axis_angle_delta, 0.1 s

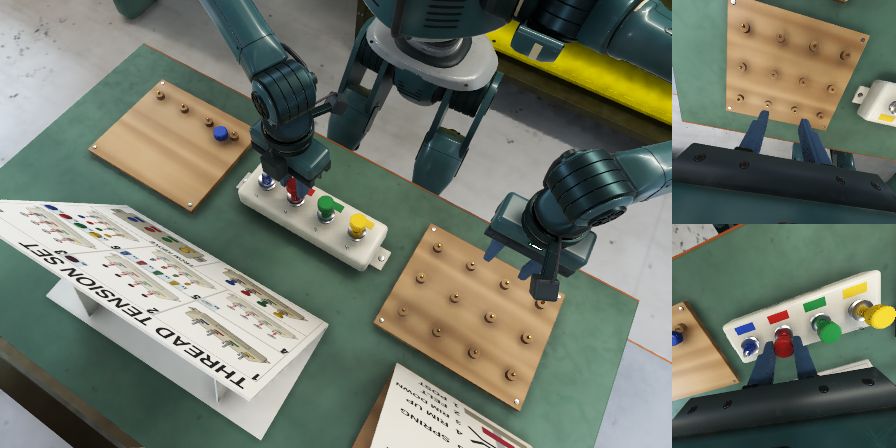R 451 -11 98, 0 0 -100, 10 99 0, 25. L 406 329 130, -1 0 -100, 1 -100 0, 42. Base. Camera 734 225 706, -38 -21 -90, -53 85 3

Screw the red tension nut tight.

right position: 0.0 0.0 0.1; rotation: 0.00 0.00 -1.00 28.5; gripper: 1.9
left position: 0.0 0.0 0.0
base: 0.0 0.0 0.0
